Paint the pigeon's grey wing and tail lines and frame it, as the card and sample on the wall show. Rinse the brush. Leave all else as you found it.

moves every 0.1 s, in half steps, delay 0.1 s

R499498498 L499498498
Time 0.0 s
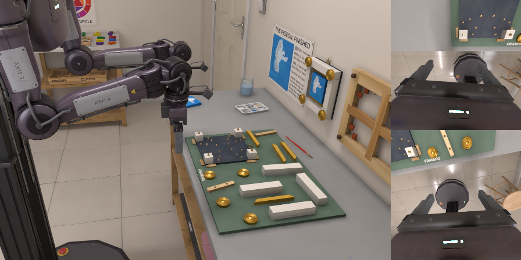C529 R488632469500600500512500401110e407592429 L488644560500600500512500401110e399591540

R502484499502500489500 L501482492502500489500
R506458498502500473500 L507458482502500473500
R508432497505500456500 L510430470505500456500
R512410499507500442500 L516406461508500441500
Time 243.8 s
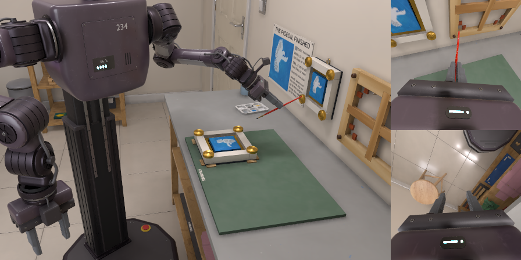C529 R425645382500600500569500572052e357556399 L580632536578561488486500401004e469604601

L561544534500440517500
L566554545497428522500
L559556548492422523500
L546556548490420520500
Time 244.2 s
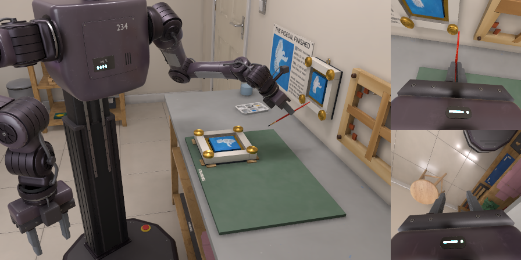C529 R425645381500600500569500572052e357556399 L594643544566572523534499406004e486615589

L534556545487420520500
L524556539485420516500
L516556531483420510500
L508556524481420504500
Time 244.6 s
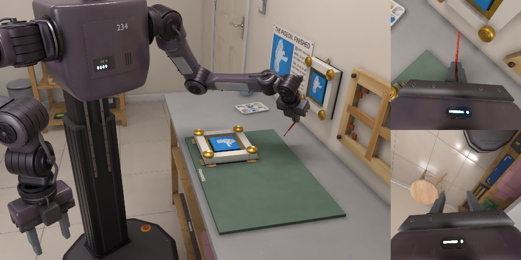C529 R425645382500600500569500572052e356556399 L601657553528584547587499450004e506621569

L502556513478422497500
L497556502477424492500
L496558491476424488500
L500558483476430485500
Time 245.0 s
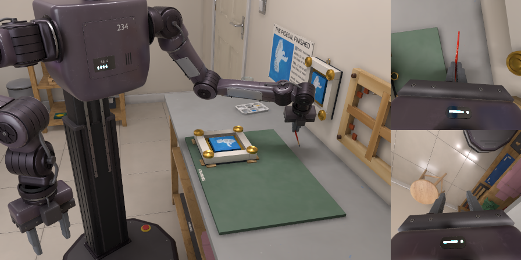C529 R425645382500600500569500572052e356556399 L602670554504591540599491509004e512621558

L513554490484452485500
L524550499493474488500
L521538504498488491500
L511524504
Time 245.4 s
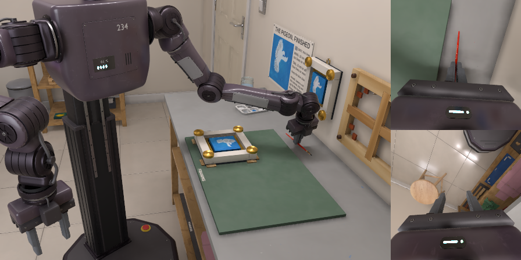C529 R425645382500600500569500572052e356556399 L606682553503594534592485535004e516620551

L502510503
hold
L498498501
hold
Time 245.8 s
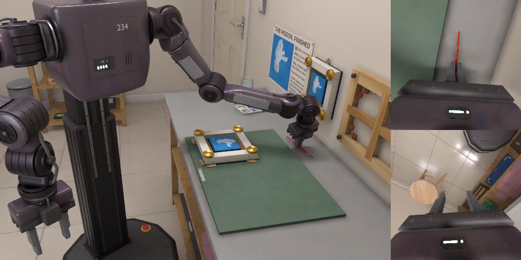C529 R425645382500600500569500572052e356556399 L606683553503594534592484535004e516620551

hold
hold
hold
hold
